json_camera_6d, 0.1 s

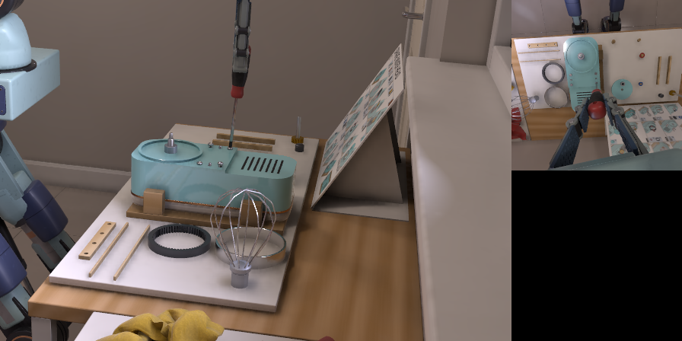R -28 -207 1512, -7 93 36, -5 -36 93, 31. Base. Camera 1366, 6 -93 -35
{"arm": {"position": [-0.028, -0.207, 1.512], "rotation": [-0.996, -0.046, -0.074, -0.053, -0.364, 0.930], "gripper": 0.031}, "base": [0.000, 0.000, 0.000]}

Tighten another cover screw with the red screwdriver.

{"arm": {"position": [-0.029, -0.199, 1.514], "rotation": [-0.997, -0.080, 0.015, 0.043, -0.358, 0.933], "gripper": 0.022}, "base": [0.000, 0.000, 0.000]}
